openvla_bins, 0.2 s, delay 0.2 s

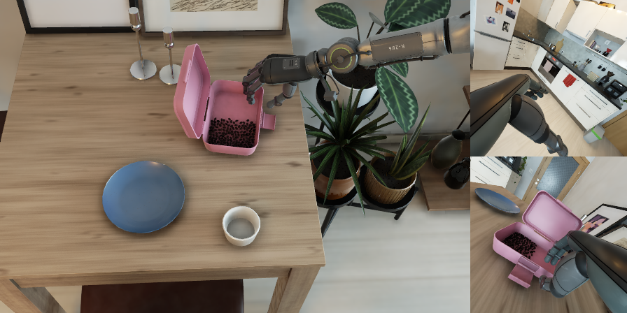R 70 -143 1316, -34 48 81, -94 -27 -23, 33, tips 19 33 146, 25 82 148, 5 86 148, -15 84 145, -33 86 130. L -63 767 359, -81 -8 57, 41 -77 48, 114, tips 18 13 147, 25 -124 148, 5 -124 149, -15 -125 145, -33 -123 122. Camera 1837, 3 -54 -84

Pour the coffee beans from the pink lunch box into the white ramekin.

127 131 133 129 126 129 60 128 130 128 128 126 128 128 126 128 128 126 128 128 125 128 128 128 128 128 128 128 255 128 128 128 128 128 128 128 128 128 128 128 128 128 128 128
